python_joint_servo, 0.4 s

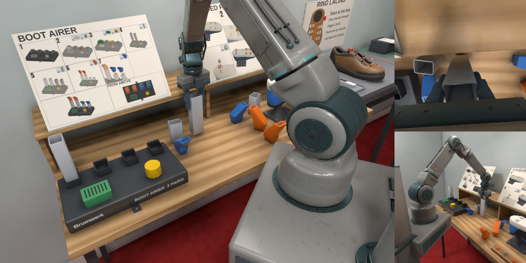R joints 15 40 -23 102 23 43 -20, 511 -260 144, 0 0 -100, -51 -86 0, 47. Torso joints 577. Base. Camera 80 495 603, 41 -72 -56, -88 -46 -5
arm.servo_j([0.267, 0.693, -0.404, 1.776, 0.409, 0.753, -0.355])
arm.gripper.move(0.047)
torso.move(0.577)
base.move(0.000, 0.000, 0.000)

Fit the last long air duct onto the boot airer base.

arm.servo_j([0.255, 0.535, -0.396, 1.722, 0.272, 0.934, -0.517])
arm.gripper.move(0.034)
base.move(0.000, 0.000, 0.001)
